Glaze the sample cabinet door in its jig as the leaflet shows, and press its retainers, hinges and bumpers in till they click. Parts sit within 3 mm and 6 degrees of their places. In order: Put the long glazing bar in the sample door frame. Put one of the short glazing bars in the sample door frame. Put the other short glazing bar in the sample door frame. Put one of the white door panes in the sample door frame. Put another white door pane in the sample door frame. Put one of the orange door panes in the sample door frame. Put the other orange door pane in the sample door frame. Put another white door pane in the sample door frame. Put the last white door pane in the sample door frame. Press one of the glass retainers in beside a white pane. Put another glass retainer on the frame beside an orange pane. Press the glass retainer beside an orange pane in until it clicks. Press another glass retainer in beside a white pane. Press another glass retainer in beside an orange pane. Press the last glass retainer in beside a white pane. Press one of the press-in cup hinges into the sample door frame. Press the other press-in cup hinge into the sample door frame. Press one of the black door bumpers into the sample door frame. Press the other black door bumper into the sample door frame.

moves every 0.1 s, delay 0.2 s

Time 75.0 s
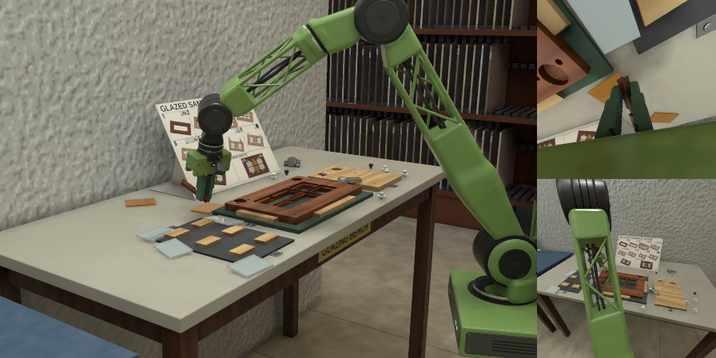C514 R457617650481596519425498434015e565497635

R516493508505494517500
R517495508501494516500
R517495506498493515500
R516496504495492513500
R514498502494493509500
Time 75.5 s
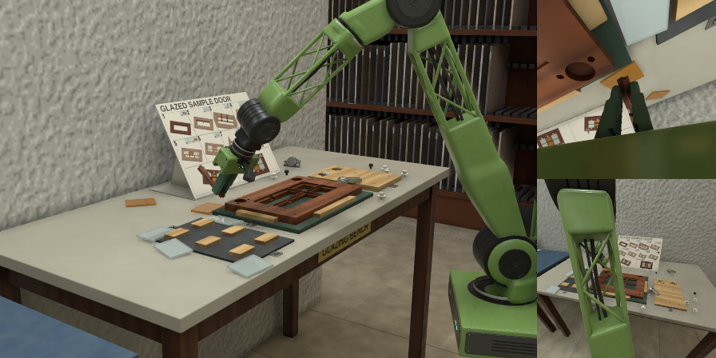C514 R465614654451584525434483427015e583487634

R512500501494495505500
R508500501495496504500
R506499502496496504500
R507500501495496504500
R510500501493496503500
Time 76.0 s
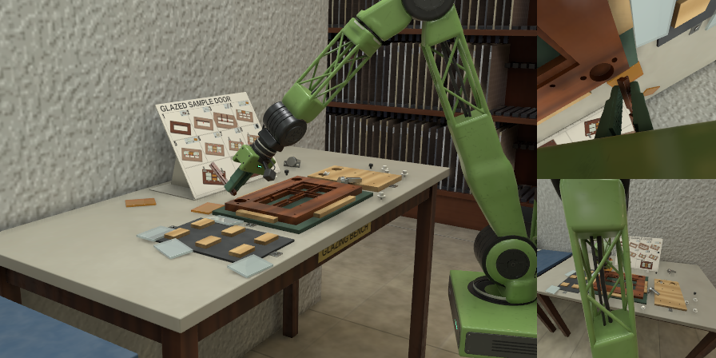C514 R472612655438578511446467423015e593483639

R514500501490494502500
R518501501488492500500
R523502501484490499500
R526503501483490497500
R524505501484490494500
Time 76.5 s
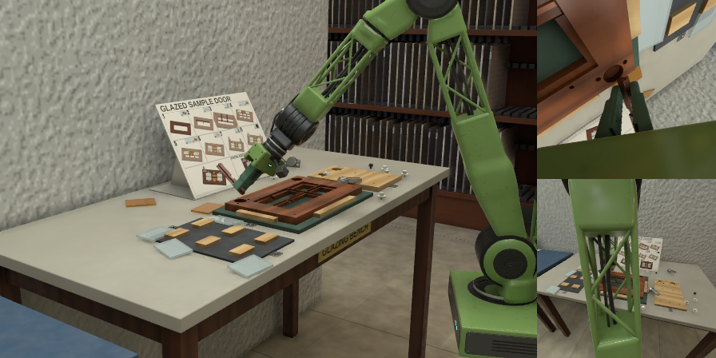C514 R478612656434575493455453424015e598482643

R522505501485491491500
R523506503486491489500
R524506502488491488500
R519508502491493489500
R512506502494495492500
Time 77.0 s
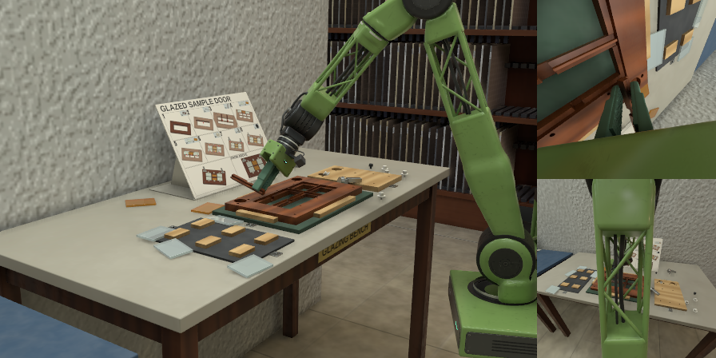C514 R491615657449577461459438433015e599483652

R505503501
hold
hold
hold
hold
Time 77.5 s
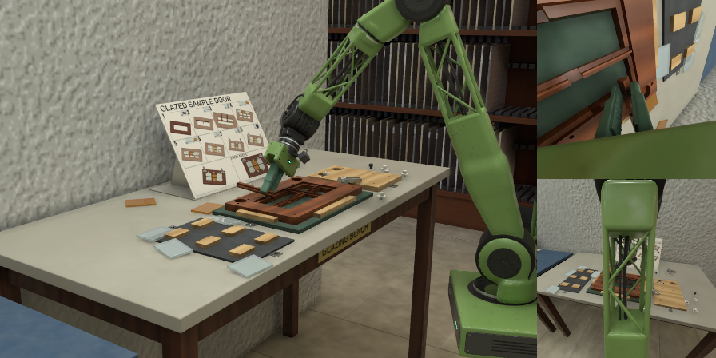C514 R496617657459578452457437435015e596484656

R500501500
Re496497501
hold
Re493494502
Re491492503
Re490490504
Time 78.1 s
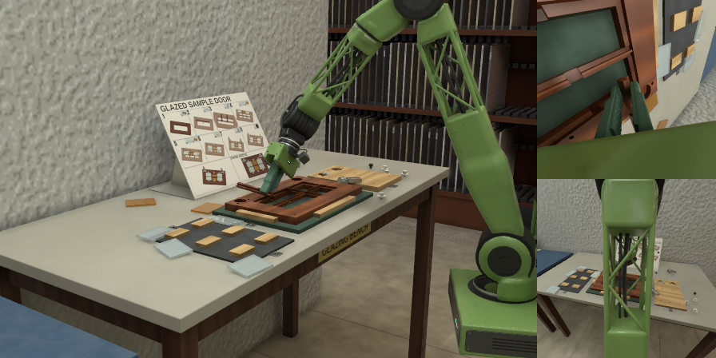C514 R496617657459578452457437435015e595483657

Re489491504
R500501500500500499500e488490505
Re487489505
Re486488506
Re485488506
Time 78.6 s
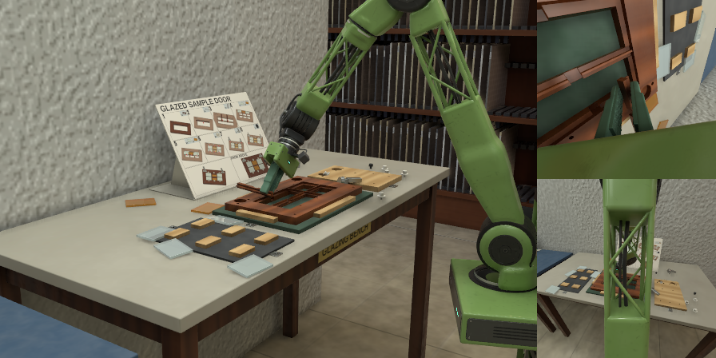C514 R496617657459578452457438435015e590478659

Re484488506
Re484488506
Re484488507
Re484489507
Re484489507
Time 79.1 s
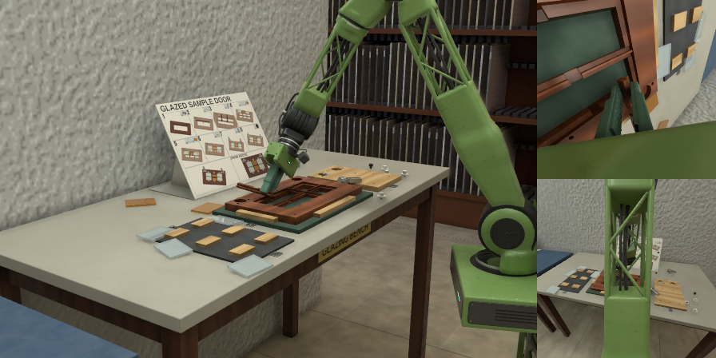C514 R496617657459578452457438435015e582472662

Re483489507
Re483489507
Re483490507
Re484491507
Re484491507
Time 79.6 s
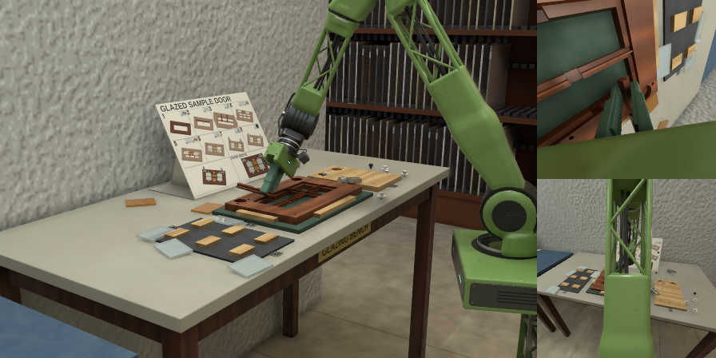C514 R496617657459578452457438435015e573466666

Re484491507
Re484491507
R500500500e484492507
Re486493506
Re489495504
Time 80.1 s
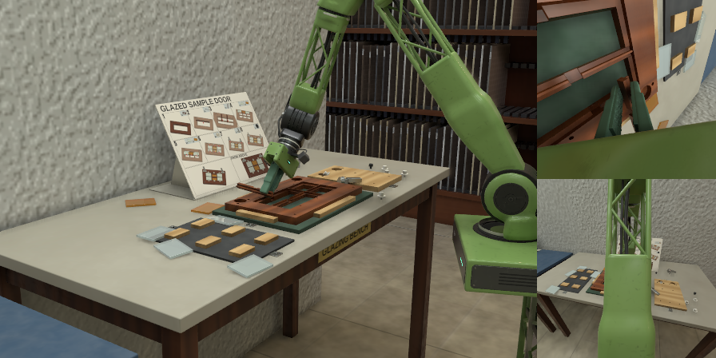C514 R496617657459578452457438435015e564461670

Re493496503
Re495496502
R500499500
Re497498501
hold
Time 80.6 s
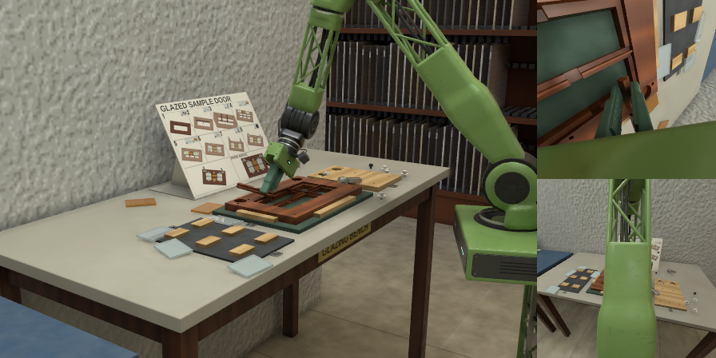C514 R496617657459578452457438435015e558459672

hold
hold
hold
R502501500499499499500
R504502501499498497500
R504503501498498496500
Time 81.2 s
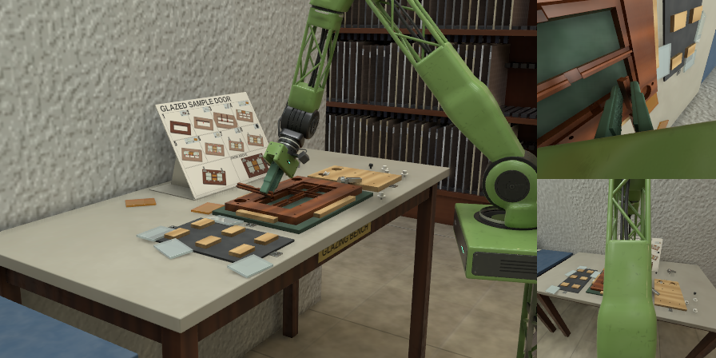C514 R496617657459578452457438435015e557458672

R504503500498498497500
R502503500499499498500
R501502499
R501502499
R500502500
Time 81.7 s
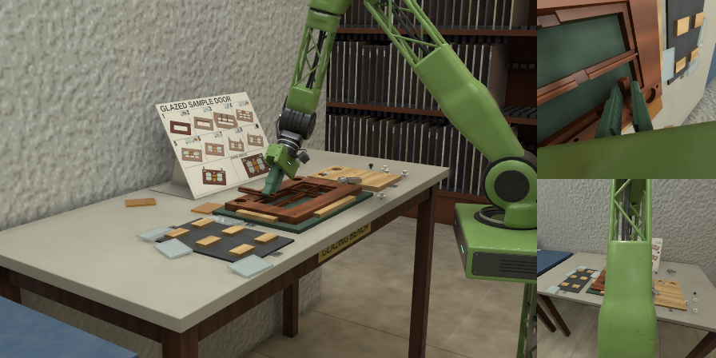C514 R498618657465579449456438435015e556460674

hold
hold
hold
R500500500500500500510
hold
hold
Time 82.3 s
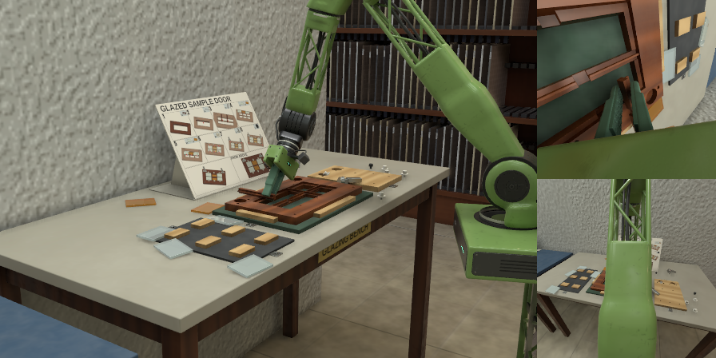C514 R498619657465579449456438435015e555460674

hold
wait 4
R501498501
R502496503
R503493504
R503491505
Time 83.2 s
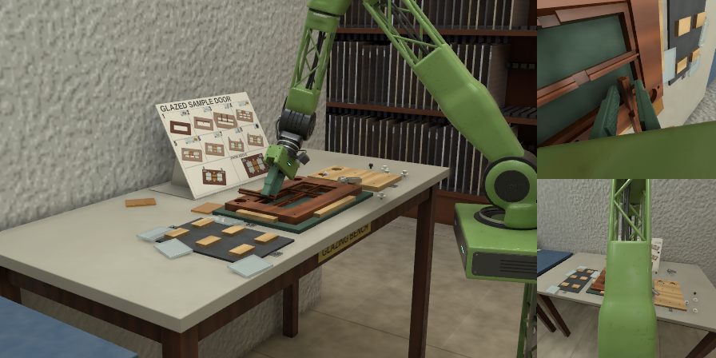C514 R498619657465579449456438435025e556460674

R503487504
R503485503
R502490502
hold
hold
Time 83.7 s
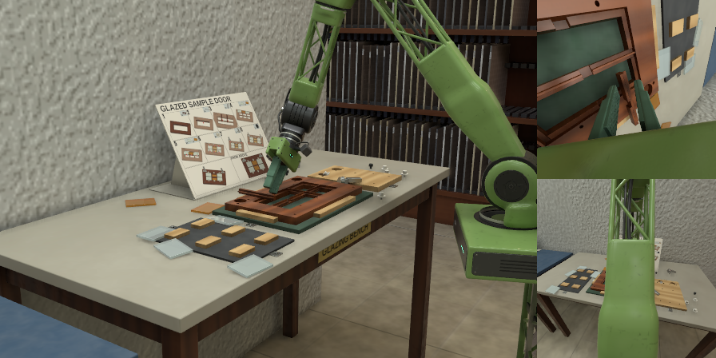C514 R500613659465579449456438435025e561456674

hold
R501492502
R502486504
R502487504503501502500
R499494504507503504500
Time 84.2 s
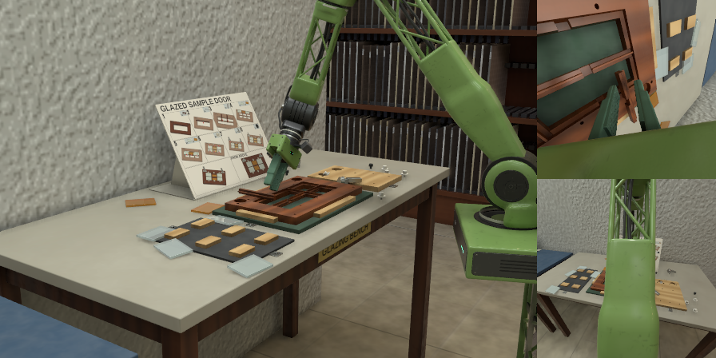C514 R500611660465579449455438435025e563455674

R498496503511504506500
R497497503514505506500
R496498503516504504500
R497497502516503502500
R498498502517503501500
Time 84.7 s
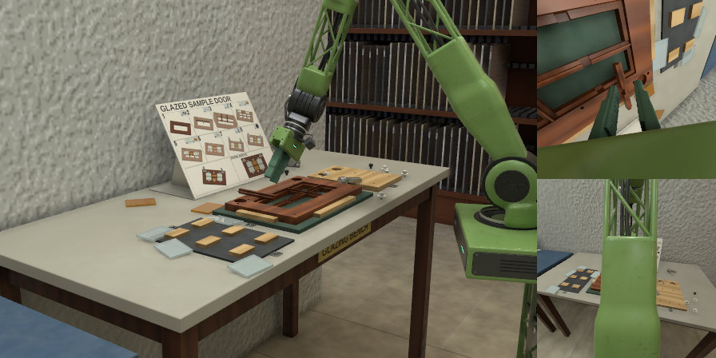C514 R499607662456582463456445429025e569449667

R498499502517503499500
R499500501516502497500
R499501501514501495500
R500500500513501492500
R500500500513502490500
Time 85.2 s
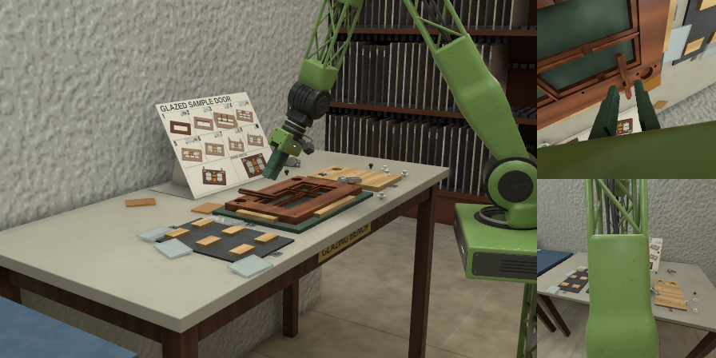C514 R498606663455589492453469418025e573445655

R499500500510502491500
R500500500505501492500
R501501498502501492500
R501501497501501491500
R501501496501501491500
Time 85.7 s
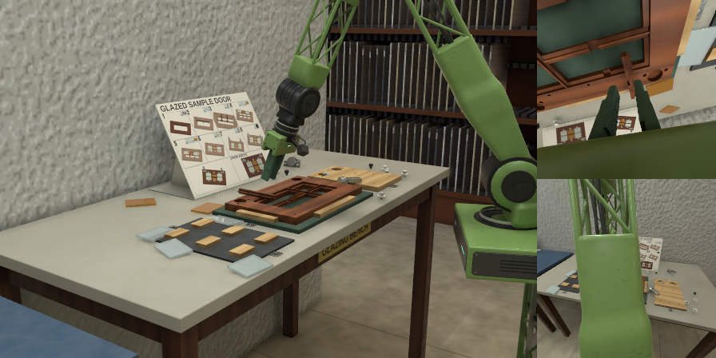C514 R498607663468594510448492415025e571445647

R501502496499501490500
R502502496497502488500
R501503495495502488500
R502503494494502490500
R501502496494501493500
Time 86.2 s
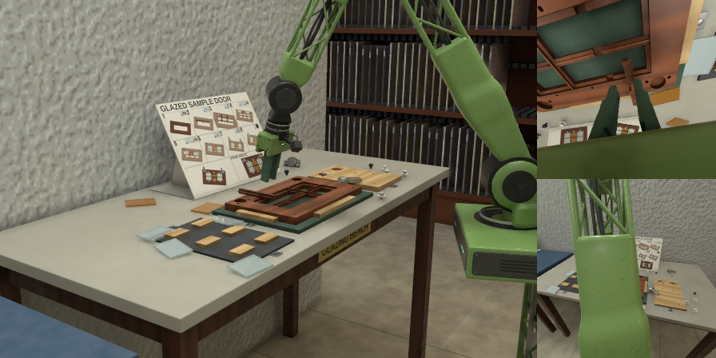C514 R499608662486598510445501416025e567446646

R500502497495501495500
R501502498497501496500
R501502499498500498500
R500500500
hold
